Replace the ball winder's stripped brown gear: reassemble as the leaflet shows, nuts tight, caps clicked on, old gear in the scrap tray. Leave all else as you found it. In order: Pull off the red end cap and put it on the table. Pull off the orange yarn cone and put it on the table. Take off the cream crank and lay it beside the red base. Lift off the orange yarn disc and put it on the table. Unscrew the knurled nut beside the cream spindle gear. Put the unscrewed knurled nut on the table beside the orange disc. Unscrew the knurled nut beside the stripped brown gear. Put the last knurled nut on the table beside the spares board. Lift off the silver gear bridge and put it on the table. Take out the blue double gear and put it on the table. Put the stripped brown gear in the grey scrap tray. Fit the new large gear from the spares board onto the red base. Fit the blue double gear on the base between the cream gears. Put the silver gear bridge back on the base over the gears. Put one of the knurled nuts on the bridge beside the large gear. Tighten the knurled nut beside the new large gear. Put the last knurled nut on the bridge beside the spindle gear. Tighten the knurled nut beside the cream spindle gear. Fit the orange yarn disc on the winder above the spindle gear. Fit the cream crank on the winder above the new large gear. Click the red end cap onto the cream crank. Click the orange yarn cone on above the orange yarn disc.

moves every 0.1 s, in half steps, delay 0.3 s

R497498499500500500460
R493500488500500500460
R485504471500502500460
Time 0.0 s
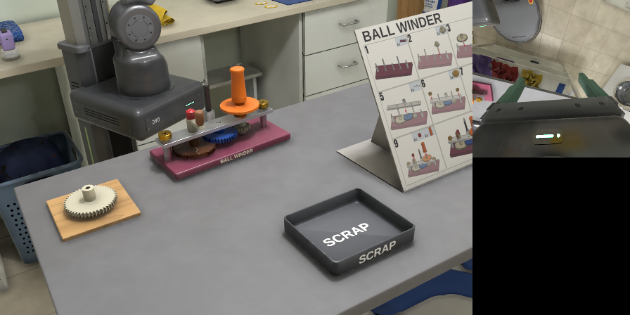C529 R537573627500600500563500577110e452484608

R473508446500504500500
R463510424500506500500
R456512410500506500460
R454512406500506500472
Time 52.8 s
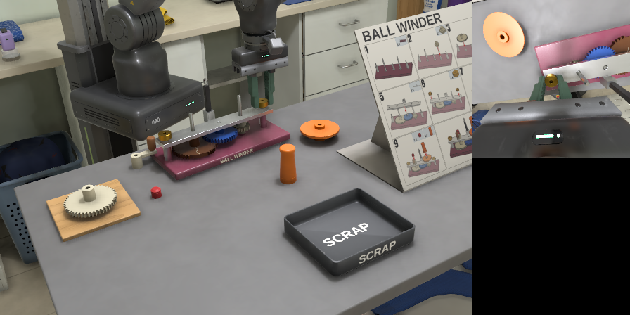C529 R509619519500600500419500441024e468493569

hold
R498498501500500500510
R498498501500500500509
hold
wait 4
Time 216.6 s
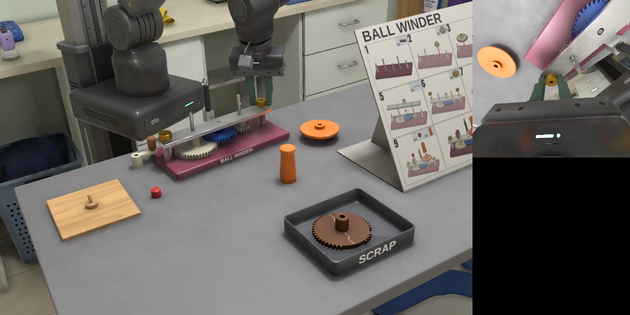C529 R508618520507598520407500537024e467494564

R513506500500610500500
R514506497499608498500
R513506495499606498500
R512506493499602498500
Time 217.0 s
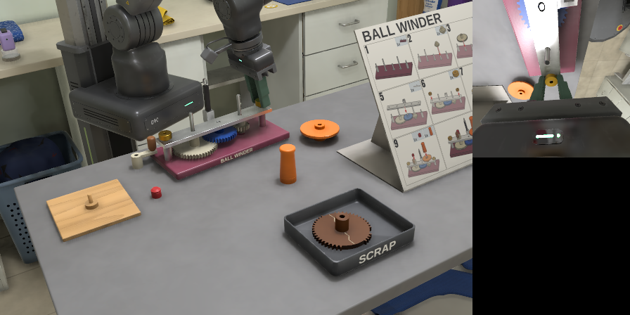C529 R508618520519598505475499597024e463491568

R512506491499598498500
R512506491499596498500
R509506490497596499500
R508506488497596499500
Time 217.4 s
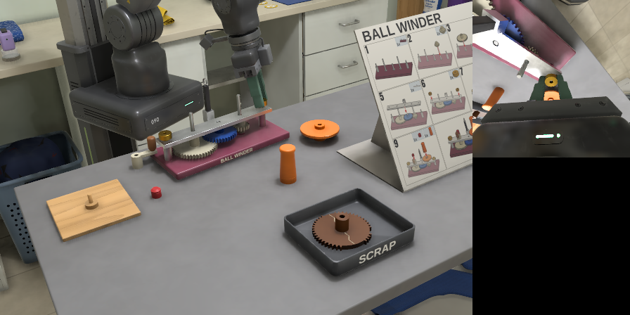C529 R508618520516598491550500587024e463490573

R507506489497596499500
R504506488496600500500
R502506489496604500500
R498506490496608500500
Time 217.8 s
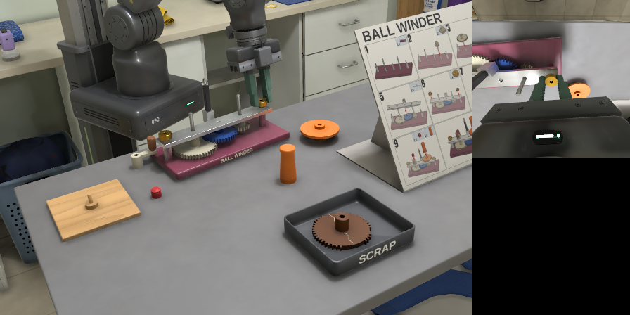C529 R508618520505598482595501532024e466491575

R496506491496610501500
R495506491496610501500
R493506494496610501500
R494506496497610503500
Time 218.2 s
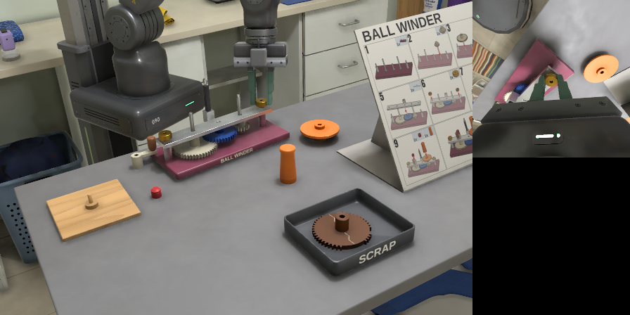C529 R508619520492598483593501463024e471493573

R492506496497610503500
R493506498497610503500
R492506501497610503500
R493506503500600504500
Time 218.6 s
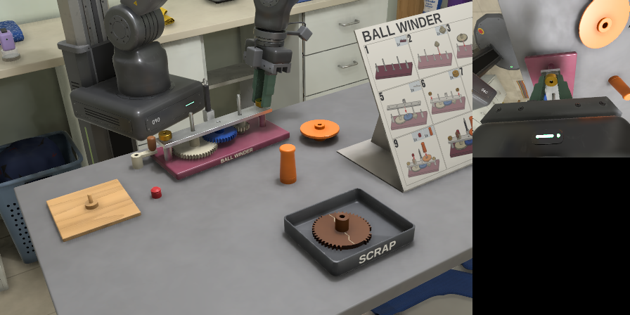C529 R508619520480598497525502403024e475496569

R494506502499558503500
R494506502499520503500
hold
hold
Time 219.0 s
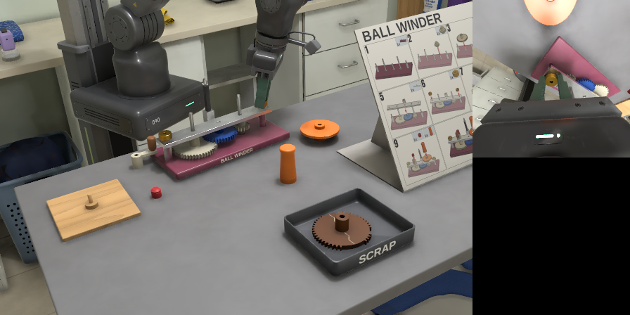C529 R508619520481598509462501408024e475497566

R498498501500500500500
hold
hold
hold
R498498501500500500510
R498498501500500500509
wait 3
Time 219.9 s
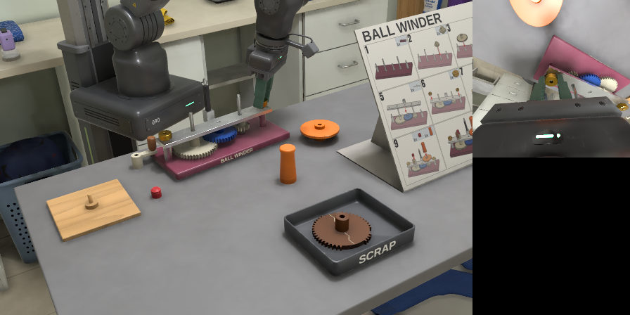C529 R508619520481598510459501409024e475497566

hold
R499500503500494500500
R496504501501458502500
R496506501500414500500
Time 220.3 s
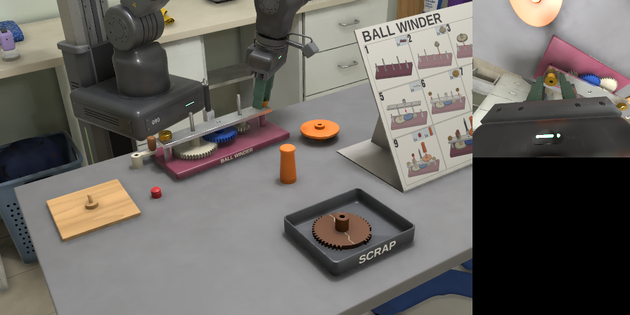C529 R508618520481598510459501409033e475497566

R497504499500394500500
R499500496499390498500
R500498496499390498500
R501498497500390500500
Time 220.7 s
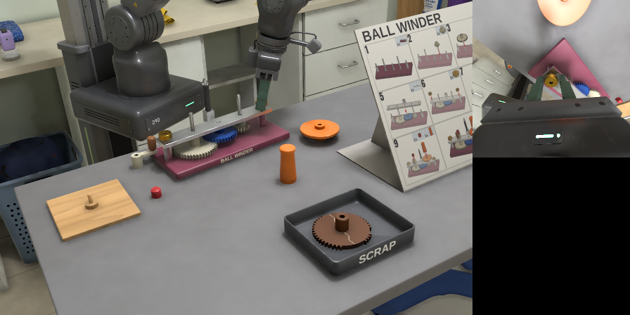C529 R508620520478598499512501401033e476497569

R503498497502390499500
R503500497501390497500
R504500499499390498500
R504498500500390500500
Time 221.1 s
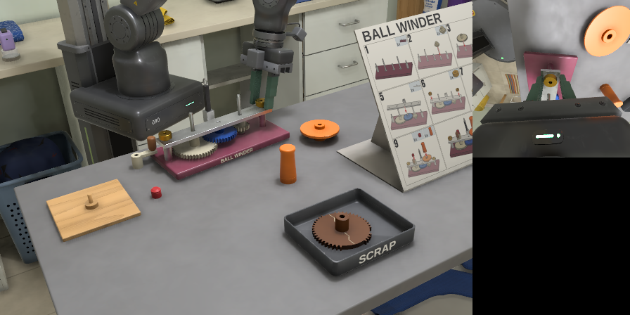C529 R508619519487598484582502443033e472494573

R504498500502394499500
R504498500501398497500
R505498502499400498500
R504498505500402500500
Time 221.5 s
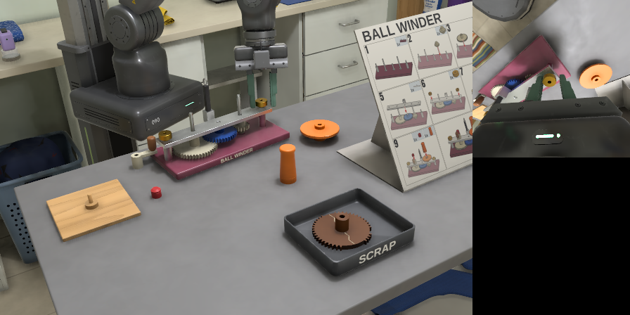C529 R509620519506598481595500531033e467491574

R502500506500404500500
R500500504500404500500
R500498504500402500500
R500498506502398499500
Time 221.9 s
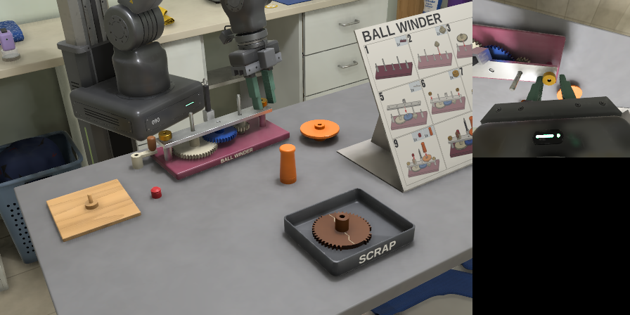C529 R510620520517598489556500583033e464491573

R499500509502396499500
R498500507500392500500
R496498506500390500500
R496498506501388497500
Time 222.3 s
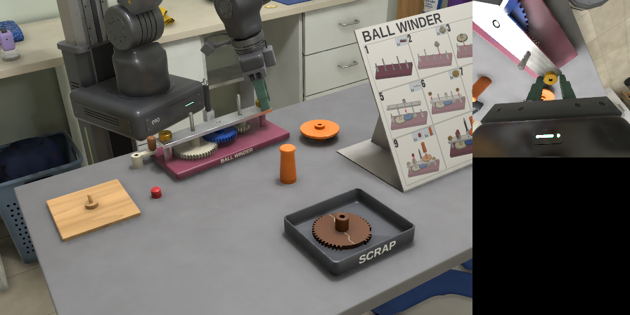C529 R511620521520598504484499599033e464492569

R493500505501388497500
R493500505500390500500
R493498505500390500500
R494498502499390498500
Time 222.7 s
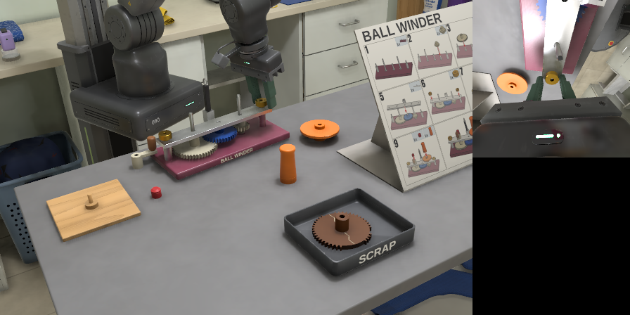C529 R510620522509598520410499544033e467495564

R494500500501398497500
R496500500500436500500
R496498501500478500500
hold
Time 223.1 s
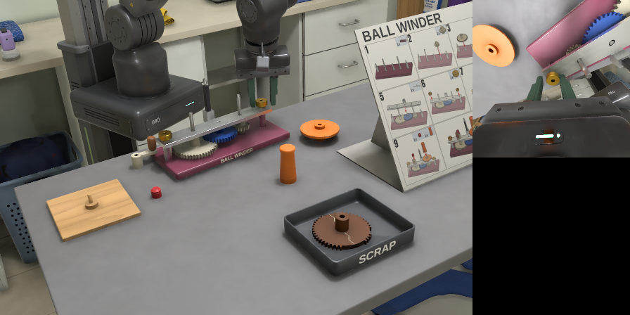C529 R509620522494598521403500474033e472497563

hold
R500500500500500500467
hold
hold
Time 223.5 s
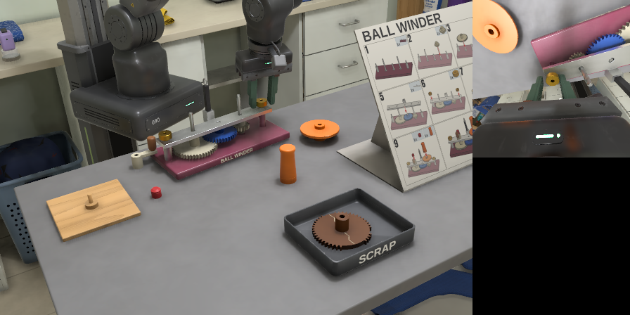C529 R508619522492597521406500465033e473497563

hold
hold
hold
R504498505499508498500
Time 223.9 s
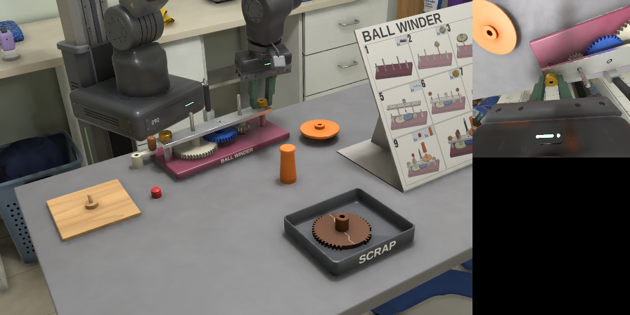C529 R508620521492597521407500464024e473497563

R507498506499548498500
R508498505498590501500
R510498505498608501500
R510498505498612501500
R511498502500612500500
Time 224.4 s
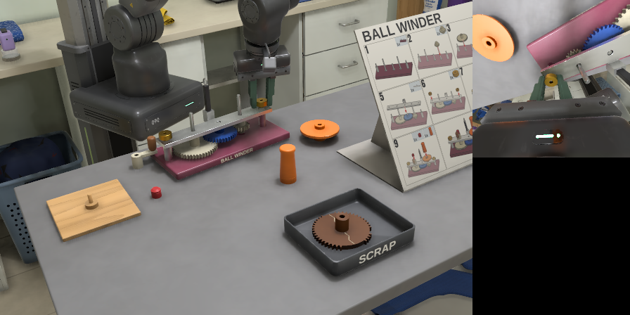C529 R508620521502598522400500509024e471497562

R511498502500612500500
R511498500500612500500
R510498498500612500500
R510498498500610500500
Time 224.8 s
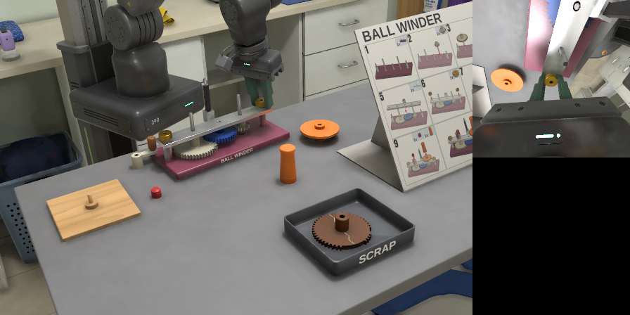C529 R509620521517598513441499581024e466494565

R509498496499606498500
R507498497499602498500
R507498497499596498500
R507498497499594498500
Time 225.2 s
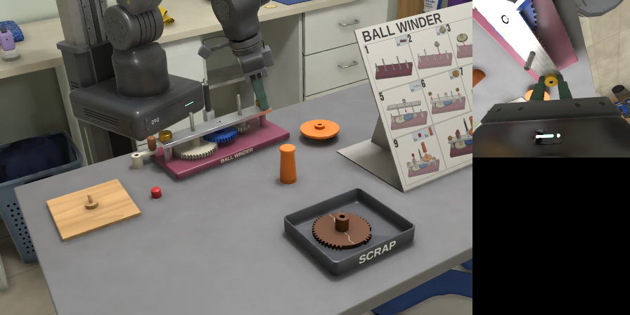C529 R509620520520598496518500598024e463491570

R505498496499594498500
R505498496497594499500
R503498497497594499500
R503498497497596499500
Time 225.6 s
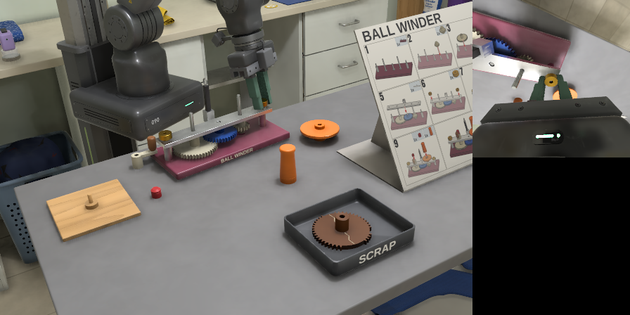C529 R509620519512598484578500562024e465491574

R501498497497602499500
R500498500497608499500
R500498500497610499500
R498498501498612501500
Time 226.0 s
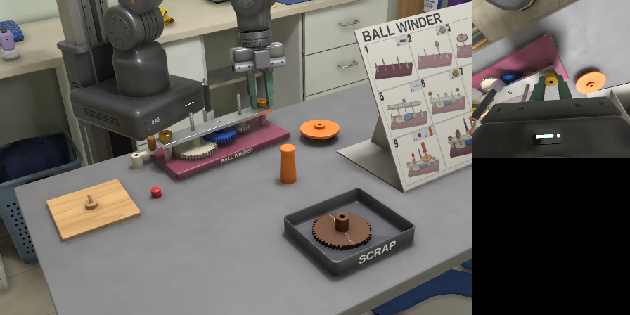C529 R508620519500598479600501502024e468492574

R499498503498612501500
R500498504498612501500
R500498504498612501500
R500498506498612501500
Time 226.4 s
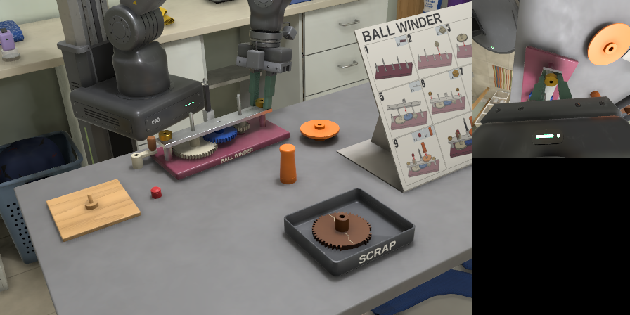C529 R507620519484598486568501427024e473494572

R502498506498612501500
R503498507498608501500
R502498506498574501500
R503498503500530500500
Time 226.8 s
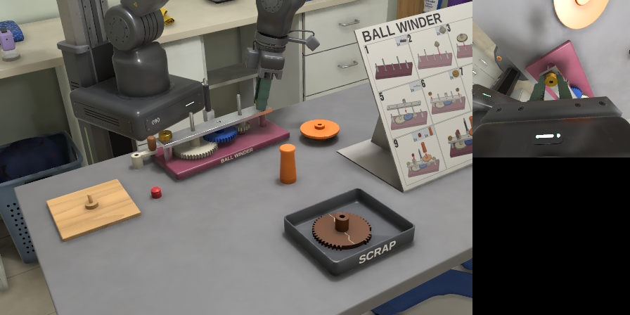C529 R507620520478598503490501400024e476497567

hold
hold
R499498503
hold
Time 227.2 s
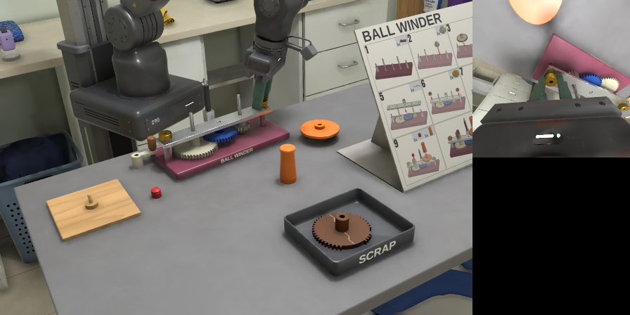C529 R507620521480598510459501409024e476498566

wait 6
R499498503500500500510
R499498503500500500509
hold
hold
R498498501500496500500
R497500497500458500500
R498500494500414500500
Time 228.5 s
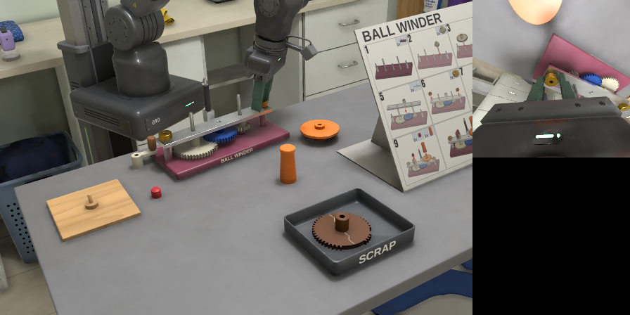C529 R507620521480598510459501409034e475498566

R499498496500394500500
R499498496500390500500
R500498496500390500500
R503500497499390498500
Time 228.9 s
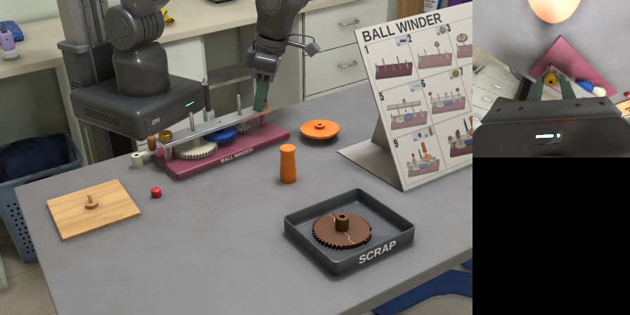C529 R507620520478598498511501401033e476497568

R503498497499390498500
R501498497500390500500
R504498499500390500500
R504498500500390500500
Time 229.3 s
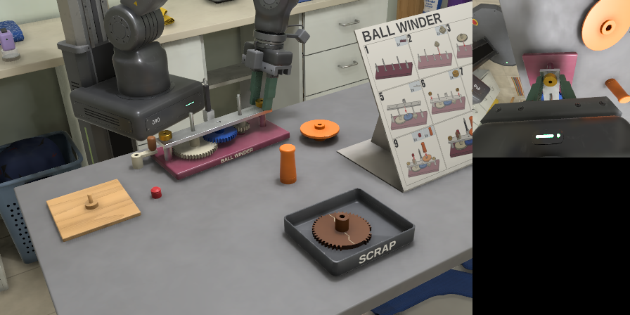C529 R508620519487598483582500442033e472494573

R503500501500396500500
R503498501500402500500
R503498503500404500500
R503498503500406500500
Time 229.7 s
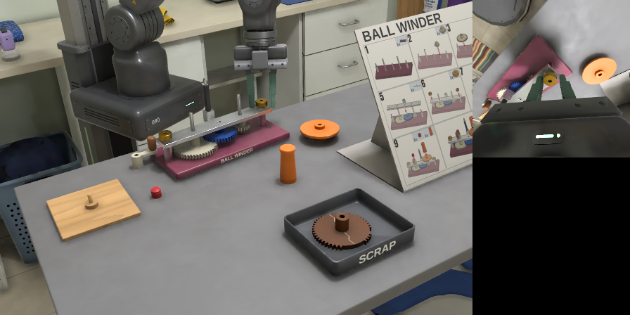C529 R509620519502598479599501512033e467491574

R503498503500408500500
R502500506500408500500
R502500506502406499500
R500498506502402499500
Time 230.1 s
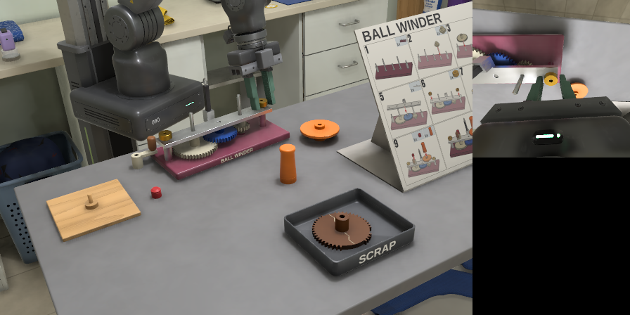C529 R510620519516598485567500575033e464490573

R498498507500398500500
R498500507500392500500
R496500508500390500500
R496498506500390500500
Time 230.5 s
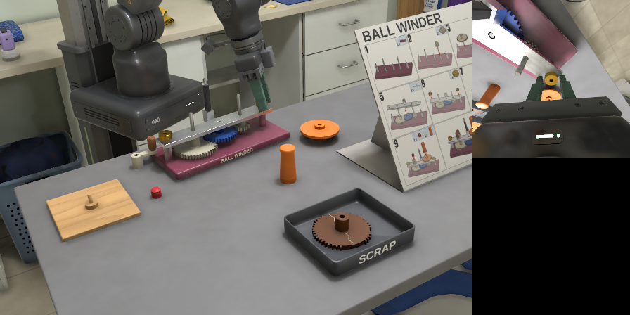C529 R510620520522598500500500600033e463491569

R494498507500388500500
R493500505500388500500
R493500503500390500500
R493498503500390500500
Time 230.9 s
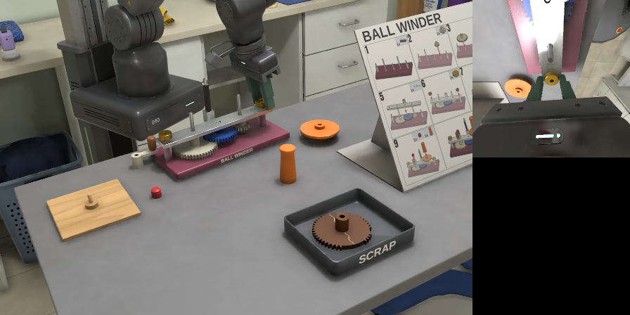C529 R510620521514598516426499567033e467494564

R493498503499390498500
R494500502502424499500
R496500501500470500500
R498498501500494500500
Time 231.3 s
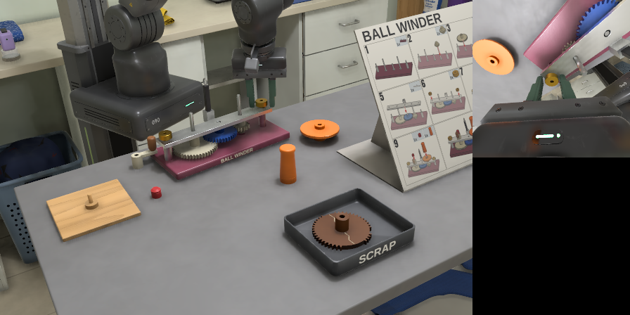C529 R508620522497598522401500489033e472497563

hold
hold
R500500500499500498467
hold
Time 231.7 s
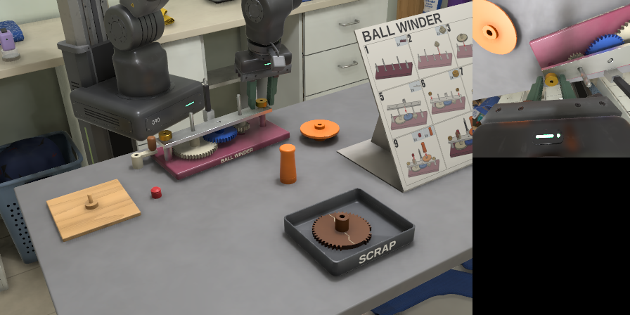C529 R508620522492597521406500465033e473497563

hold
hold
R501498502500502500500
R501498504500534500500
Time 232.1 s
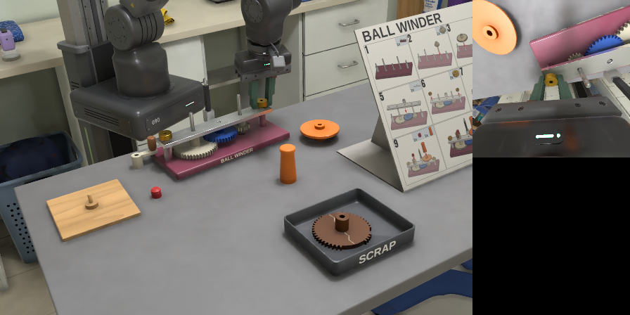C529 R508620521492598521406500465024e473497563

R503498503500580500500
R505498502500604500500
R507498502500610500500
R507498502500610500500
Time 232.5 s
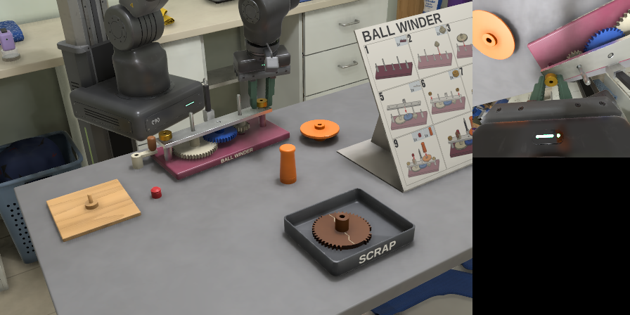C529 R508620521499598522400500493024e471497562

R508498499500610500500
R507498497500610500500
R507498497500610500500
R507498495500610500500
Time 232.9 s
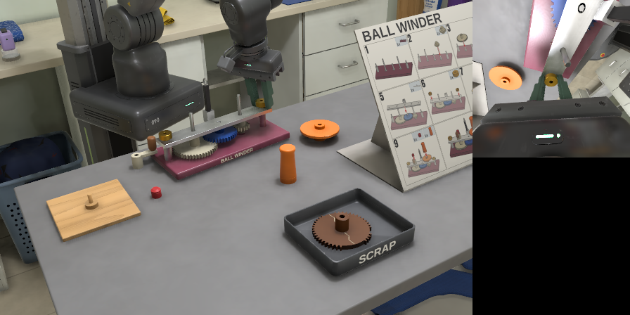C529 R509620521516598516429500570024e466494565

R505498496500608500500
R504498494500602500500
R502498495500596500500
R502498495500592500500
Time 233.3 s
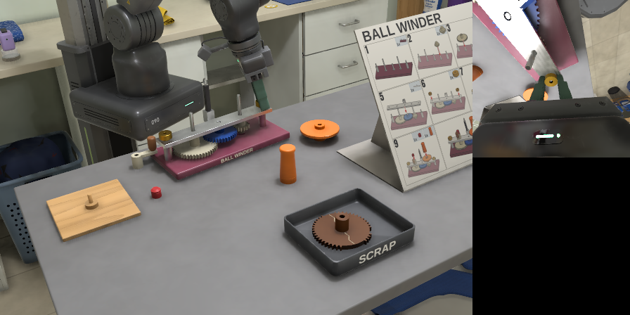C529 R510620520522598497514500599024e463491570

R502498495500592500500
R500498496499592498500
R500498496499592498500
R499498496499594498500
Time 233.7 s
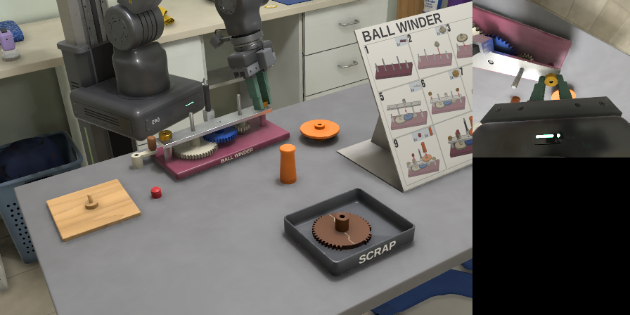C529 R509620519514598483575500566024e464490574

R499498496499598498500
R497498497499604498500
R497498497500608500500
R496498500500610500500
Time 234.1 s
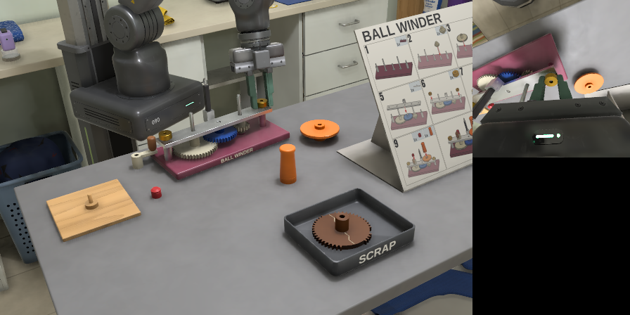C529 R508620519501598478600500507024e468491574

R496498500498610501500
R496498501498610501500
R497498503498612501500
R497498503498612501500
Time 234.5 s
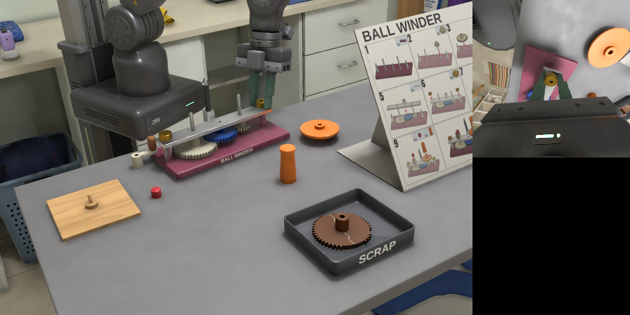C529 R507620519483598486565500424024e473494572

R498498505498610501500
R500498504500610500500
R500498504500586500500
R499498503500540500500
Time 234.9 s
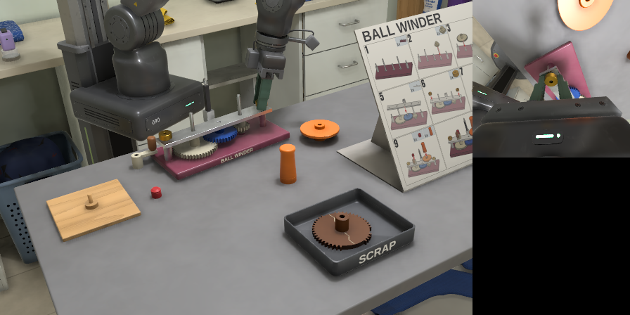C529 R507620520478598503486500401024e476497568

hold
hold
R498498501500500500510
R498498501500500500509
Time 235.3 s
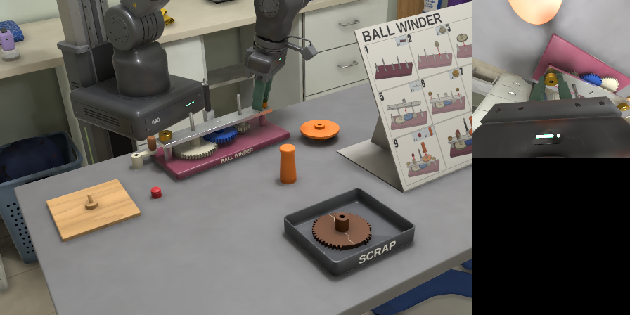C529 R507620521480598509458500409024e476498566

hold
hold
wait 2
R498500501500494500500
R497500499498456501500
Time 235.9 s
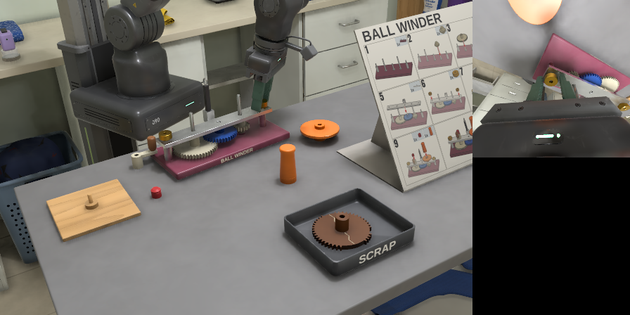C529 R507620521480598509459500409033e476498566

R499500496498418501500
R499498496500400500500
R499500496500398500500
R499500496500398500500
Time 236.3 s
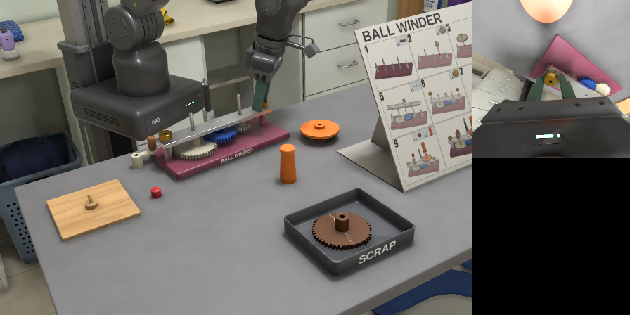C529 R507620520478598502489500401033e476497567

R501498497500398500500
R500498496500398500500
R503500497500398500500
R504500499500398500500
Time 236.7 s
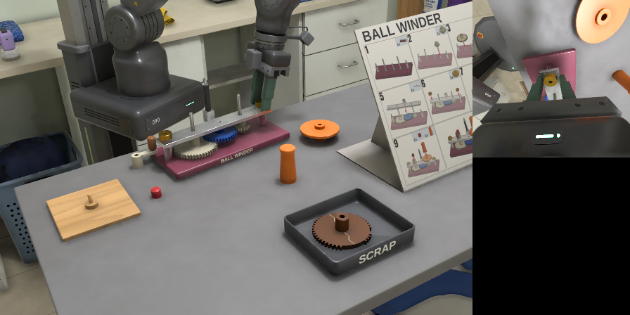C529 R507620519483598486563500422033e474495572

R504500500500396500500
R505500502500396500500
R504500500500398500500
R503500501500402500500
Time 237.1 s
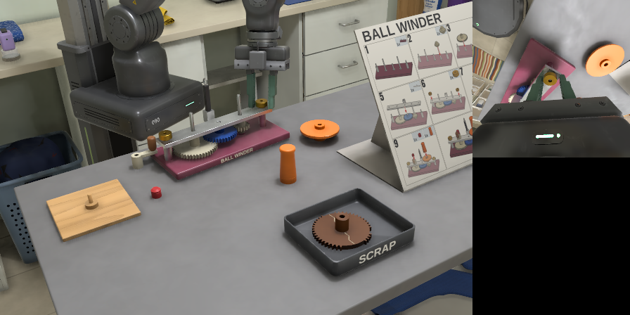C529 R509620519500598478600500500033e469492574

R503500503500406500500
R503500503500408500500
R504500500500408500500
R503500501499430498500
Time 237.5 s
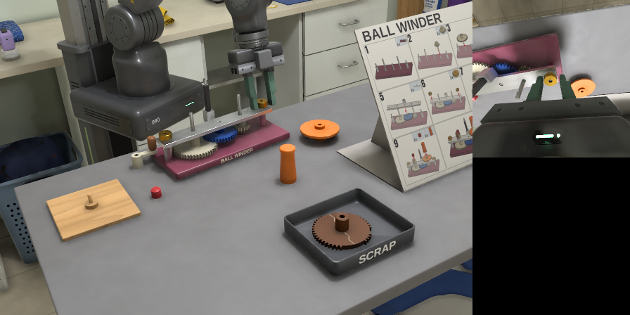C529 R510620519514598484574500567033e465491574

R501498502499466498500
hold
R499500503
hold
